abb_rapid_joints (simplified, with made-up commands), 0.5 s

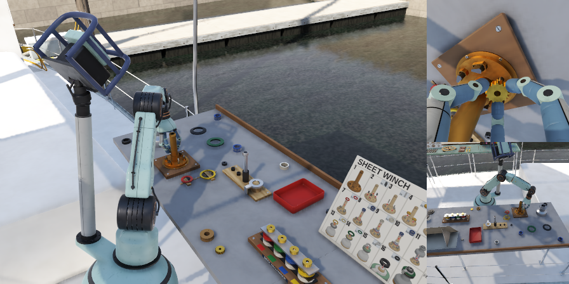R joints -38 27 76 -14 80 35, 416 287 71, -10 -22 -97, 98 12 -13, 27, tips 0 -22 146, 18 10 146, -20 11 146. Torso joints 140. Base. Camera -633 -838 941, 67 56 -49, 61 -79 -5
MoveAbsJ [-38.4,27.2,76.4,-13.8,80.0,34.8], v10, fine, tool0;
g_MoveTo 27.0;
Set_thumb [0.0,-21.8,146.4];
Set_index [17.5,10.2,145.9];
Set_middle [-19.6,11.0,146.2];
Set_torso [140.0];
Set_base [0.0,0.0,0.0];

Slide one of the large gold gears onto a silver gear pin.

MoveAbsJ [-38.3,27.4,77.3,-13.9,78.9,34.9], v20, fine, tool0;
g_MoveTo 12.3;
Set_thumb [0.0,-10.3,141.4];
Set_index [4.5,1.2,138.9];
Set_middle [-3.6,3.0,138.2];
Set_base [0.1,0.0,0.0];
